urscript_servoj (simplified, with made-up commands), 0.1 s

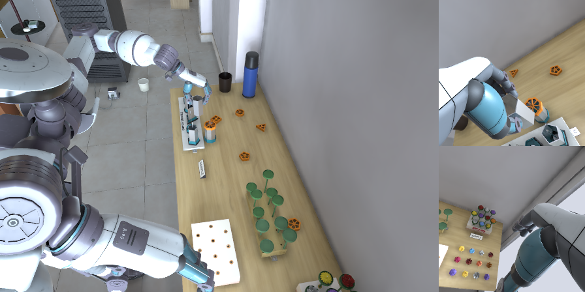R joints 120 90 -43 121 -87 113 -137, 407 -499 1446, 0 0 -100, 96 -27 0, 119, tips 21 -14 152, 30 130 154, 6 130 155. L joints 131 94 -108 134 64 -65 48, 536 412 1093, 1 -1 -100, -100 -3 -1, 38, tips 21 -29 153, 34 -88 154, 9 -88 154. Torso joints 498. Base. Camera 473 -688 1931, 10 68 -72, 99 -15 0
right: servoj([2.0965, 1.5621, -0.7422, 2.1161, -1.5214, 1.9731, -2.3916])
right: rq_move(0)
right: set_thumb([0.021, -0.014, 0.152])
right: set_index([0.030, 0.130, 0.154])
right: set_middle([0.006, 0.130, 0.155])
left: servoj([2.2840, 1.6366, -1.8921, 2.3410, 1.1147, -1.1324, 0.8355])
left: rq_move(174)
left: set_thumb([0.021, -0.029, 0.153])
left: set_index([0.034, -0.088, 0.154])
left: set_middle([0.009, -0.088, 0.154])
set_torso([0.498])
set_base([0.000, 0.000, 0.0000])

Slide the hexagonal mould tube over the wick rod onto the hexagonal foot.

right: servoj([2.0924, 1.5633, -0.7460, 2.1186, -1.5239, 1.9699, -2.3916])
left: servoj([2.3548, 1.7540, -1.9351, 2.3331, 1.1739, -1.1319, 0.6737])
left: rq_move(205)
left: set_thumb([0.024, -0.056, 0.146])
left: set_index([0.033, -0.074, 0.151])
left: set_middle([0.008, -0.075, 0.150])
set_torso([0.500])
set_base([0.000, 0.000, -0.0001])
